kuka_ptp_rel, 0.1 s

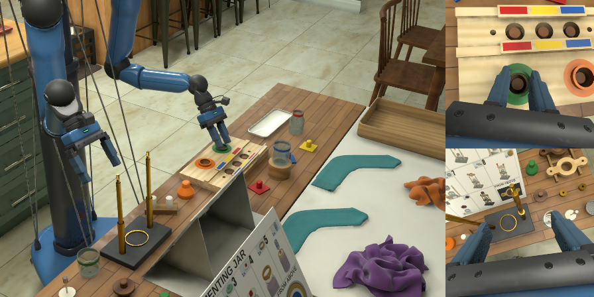R joints 40 -4 143 19 -106 159, 404 -395 275, 60 -8 -80, -13 -99 0, 94. L joints 9 -19 114 16 -61 153, 443 220 58, 59 -15 -80, -25 -97 0, 31. Torso joints 717. Base. Camera 1251 -1352 1133, -39 75 -53, 88 48 4

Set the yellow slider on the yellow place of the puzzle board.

R: PTP_REL {A1 0.06, A2 -0.02, A3 0.04, A4 0.05, A5 -0.02, A6 -0.02}
L: PTP_REL {A1 0.62, A2 -0.78, A3 2.08, A4 0.19, A5 -1.41, A6 -0.27}
